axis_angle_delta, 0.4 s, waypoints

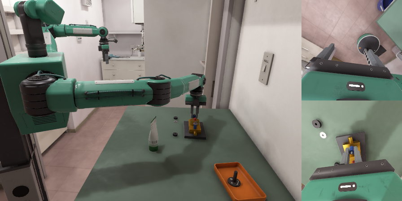R 788 -127 1078, 0 -1 -100, 86 -51 0, 15. L 418 525 1319, 0 0 -100, 0 -100 0, 110. Base. Camera 189 -931 1546, 35 86 -36, 92 -38 -1

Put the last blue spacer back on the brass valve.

right position: -0.1 0.0 -0.8; rotation: 0.58 -0.80 0.18 0.1; gripper: 1.0
left position: 0.0 0.0 0.0; rotation: 0.75 -0.66 0.03 0.1
base: 0.0 0.0 0.0
